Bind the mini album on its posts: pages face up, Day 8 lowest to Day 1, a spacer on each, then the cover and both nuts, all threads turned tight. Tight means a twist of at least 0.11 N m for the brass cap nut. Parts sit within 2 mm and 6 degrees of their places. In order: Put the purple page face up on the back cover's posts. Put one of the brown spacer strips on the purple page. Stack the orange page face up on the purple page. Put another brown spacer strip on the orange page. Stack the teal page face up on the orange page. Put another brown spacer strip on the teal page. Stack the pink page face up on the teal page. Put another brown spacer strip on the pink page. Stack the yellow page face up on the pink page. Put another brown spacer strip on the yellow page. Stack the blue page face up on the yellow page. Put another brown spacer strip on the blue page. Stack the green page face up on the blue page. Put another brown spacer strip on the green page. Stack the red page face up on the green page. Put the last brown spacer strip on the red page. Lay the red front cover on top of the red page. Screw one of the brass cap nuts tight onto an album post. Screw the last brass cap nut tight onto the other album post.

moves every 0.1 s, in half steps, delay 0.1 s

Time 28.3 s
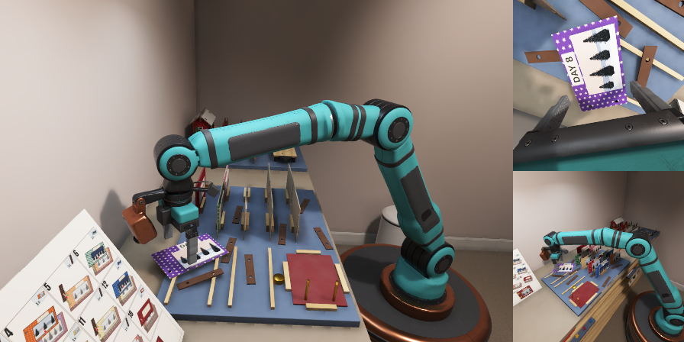C523 R459623410500600500563500422110

R503532500
R503528500
R503518503
R503510503
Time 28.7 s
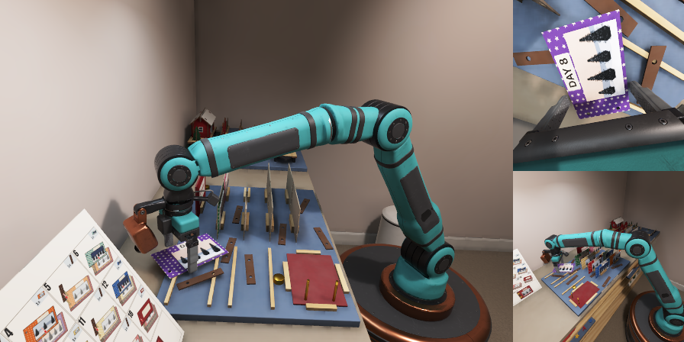C523 R460629410500600500563500422110

hold
R500498503
hold
R500498503500500500490
R502498501
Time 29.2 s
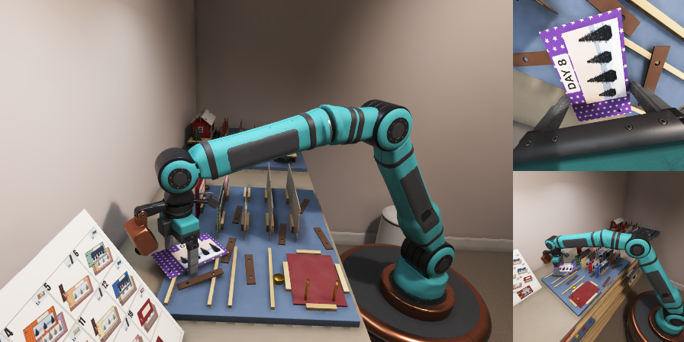C523 R460630410500600500563500422110

hold
hold
hold
R502496501500500500493
R502496501500500500504
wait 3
